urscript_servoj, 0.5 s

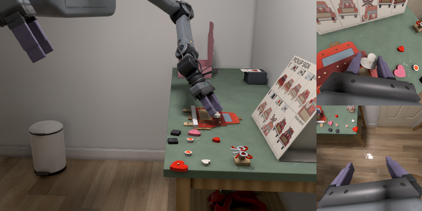R joints 44 111 -45 133 -54 16 -99, 353 -401 361, 32 30 -90, 70 -71 1, 94. L joints 28 64 -78 112 3 -46 -98, 445 288 63, 64 -3 -77, -3 -100 1, 46. Torso joints 689. Camera 953 -817 456, -55 78 -30, 82 58 0
servoj([0.7702, 1.9315, -0.7901, 2.3240, -0.9445, 0.2803, -1.7304]) # right
rq_move(0) # right
servoj([0.4807, 1.1146, -1.3678, 1.9506, 0.0450, -0.7987, -1.7113]) # left
rq_move(131) # left
set_torso([0.689])

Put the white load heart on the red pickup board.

servoj([0.7698, 1.9312, -0.7888, 2.3238, -0.9461, 0.2799, -1.7303]) # right
servoj([0.3747, 1.3419, -1.3910, 1.9452, 0.1894, -0.6160, -1.6740]) # left
rq_move(158) # left
